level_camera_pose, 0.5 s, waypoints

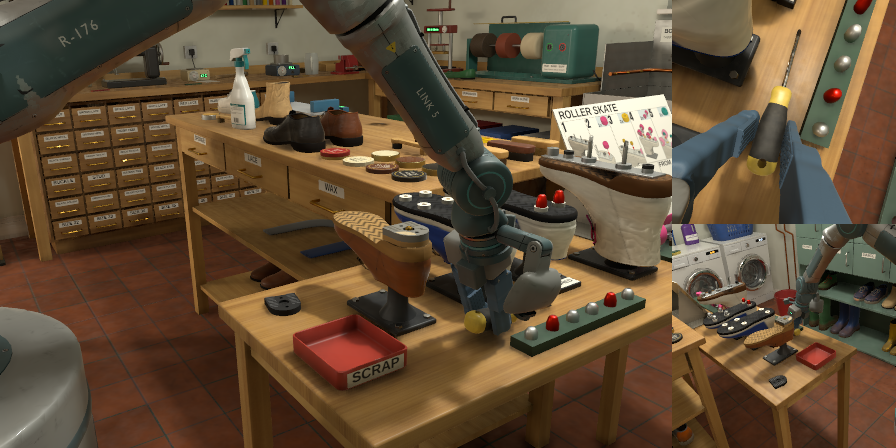R 228 417 807, 24 94 25, 60 6 -80, 32. Camera 447, -1 31 95, 100 3 0
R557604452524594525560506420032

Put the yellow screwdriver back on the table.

R556607452523595521560503420023
